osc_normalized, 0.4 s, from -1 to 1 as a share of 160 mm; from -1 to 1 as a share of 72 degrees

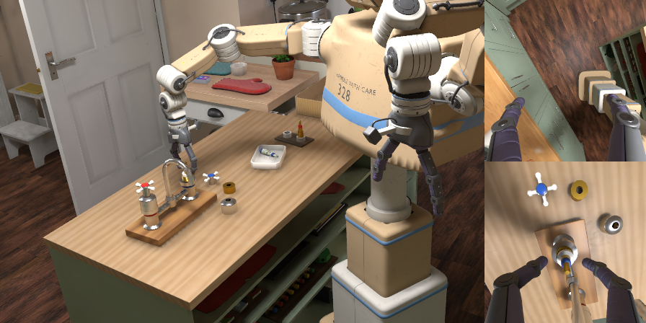R 403 -519 140, -1 4 -100, -20 98 4, 54, tips 0 -36 146, 0 35 146. L 366 455 483, 2 0 -100, 0 -100 0, 126, tips 0 75 146, 0 -74 147. Base. Camera 991 1118 1015, -39 -80 -45, -87 48 -10

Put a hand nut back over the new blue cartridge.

[-0.002, 0.002, 0.058, -0.005, -0.002, 0.000, 0.09, 0.000, 0.000, 0.000, 0.000, 0.000, 0.000, 0.000, 0.000, 0.000, 0.000, 0.000, 0.000, -1.00, 0.000, 0.000, 0.000, 0.000, 0.000, 0.000, 0.000, 0.000, 0.000]
